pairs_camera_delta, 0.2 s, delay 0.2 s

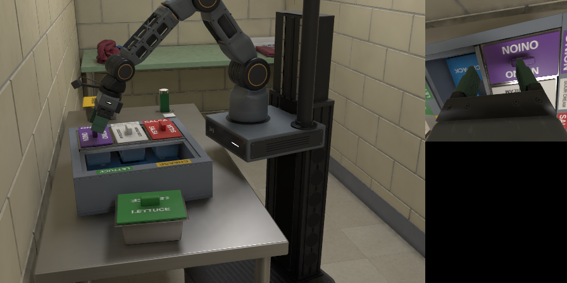R -355 -53 1485, -41 89 20, -28 -33 90, 71. Base. Camera 639, -1 -94 -34

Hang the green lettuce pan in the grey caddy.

position x=+58 y=+24 z=-78 rotation rx=-0.8 ry=+1.1 rz=+2.4 | base forward=+0 left=+0 turn_left=+0.0
